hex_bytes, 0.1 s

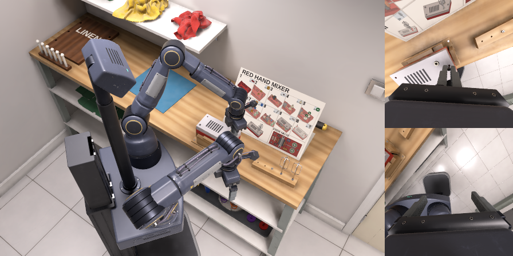R 90 1138 652, 0 100 0, 29 0 -96, 110. L 158 1332 1020, 0 100 0, 41 0 -91, 8. Base. Camera 1484, -2 79 62, 100 2 0

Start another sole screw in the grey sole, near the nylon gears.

800800800800800800000800800800800800800FFF800800800
